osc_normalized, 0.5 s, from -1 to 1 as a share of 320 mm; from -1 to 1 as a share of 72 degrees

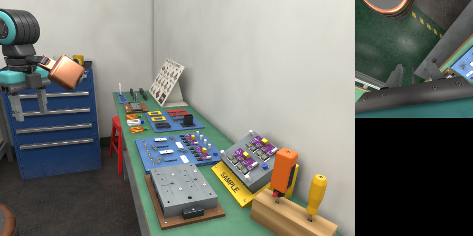R 551 -293 255, 0 0 -100, 67 74 0, 60. Base. Camera 759 -1020 497, 27 90 -36, 96 -27 3

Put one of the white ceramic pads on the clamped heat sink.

[-0.001, 0.012, 0.000, -0.003, 0.000, 0.000, -0.09, 0.189, -0.358, 0.137]
